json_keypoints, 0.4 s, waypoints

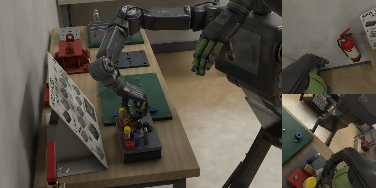R 444 -141 964, 1 2 -100, -95 30 -1, 17, tips 15 31 124, 24 61 125, 7 64 125, -10 43 56, -22 42 51. L 403 211 1278, 0 0 -100, -100 0 0, 96, tips 15 12 123, 21 -106 124, 4 -106 125, -13 -107 122, -28 -104 102. Base. Camera 1109 1028 1766, -45 -76 -47, -85 53 -4
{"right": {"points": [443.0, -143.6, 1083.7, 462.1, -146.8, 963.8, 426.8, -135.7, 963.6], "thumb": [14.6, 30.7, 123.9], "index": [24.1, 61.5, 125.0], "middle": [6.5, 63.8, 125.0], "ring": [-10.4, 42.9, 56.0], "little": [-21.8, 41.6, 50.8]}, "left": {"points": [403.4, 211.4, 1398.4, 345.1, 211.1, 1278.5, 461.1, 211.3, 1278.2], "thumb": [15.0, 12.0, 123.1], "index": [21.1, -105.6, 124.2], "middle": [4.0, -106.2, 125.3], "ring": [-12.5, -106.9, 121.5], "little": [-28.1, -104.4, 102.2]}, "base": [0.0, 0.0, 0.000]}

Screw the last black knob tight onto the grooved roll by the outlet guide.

{"right": {"points": [439.5, -142.5, 1083.7, 445.7, -151.5, 963.7, 438.6, -131.3, 963.8], "thumb": [17.4, 48.5, 117.7], "index": [22.7, 55.3, 122.4], "middle": [5.9, 53.4, 120.6], "ring": [-10.6, 43.2, 55.8], "little": [-21.1, 40.8, 51.5]}, "left": {"points": [403.0, 211.1, 1398.5, 344.7, 210.8, 1278.6, 460.7, 211.0, 1278.3]}}
